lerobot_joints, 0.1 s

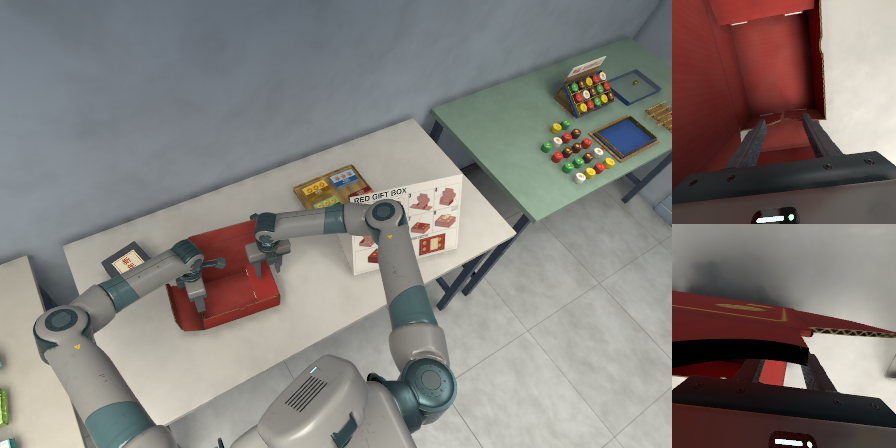R joints 85 23 -111 85 87 -67 64, 648 -118 83, 0 0 -100, -2 -100 0, 54. L joints 81 25 -103 87 81 -73 -26, 636 112 81, 0 0 -100, -100 2 0, 66. Torso joints 785. Base. Camera -24 122 1438, 47 -32 -83, -40 -91 12
{"right_j1.pos": 85.5, "right_j2.pos": 22.9, "right_j3.pos": -110.9, "right_j4.pos": 84.8, "right_j5.pos": 87.3, "right_j6.pos": -67.1, "right_j7.pos": 64.2, "right_grip.pos": 42, "left_j1.pos": 80.5, "left_j2.pos": 24.5, "left_j3.pos": -103.1, "left_j4.pos": 87.3, "left_j5.pos": 81.4, "left_j6.pos": -72.6, "left_j7.pos": -25.7, "left_grip.pos": 52, "t1.pos": 784.9, "forward.pos": 0.0, "left.pos": 0.0, "turn_left.pos": 0.0}

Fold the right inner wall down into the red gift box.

{"right_j1.pos": 83.9, "right_j2.pos": 21.2, "right_j3.pos": -110.9, "right_j4.pos": 82.9, "right_j5.pos": 86.5, "right_j6.pos": -66.3, "right_j7.pos": 64.4, "right_grip.pos": 42, "left_j1.pos": 80.1, "left_j2.pos": 24.4, "left_j3.pos": -103.2, "left_j4.pos": 86.9, "left_j5.pos": 81.3, "left_j6.pos": -72.3, "left_j7.pos": -25.9, "left_grip.pos": 52, "t1.pos": 784.3, "forward.pos": -0.1, "left.pos": 0.0, "turn_left.pos": 0.0}
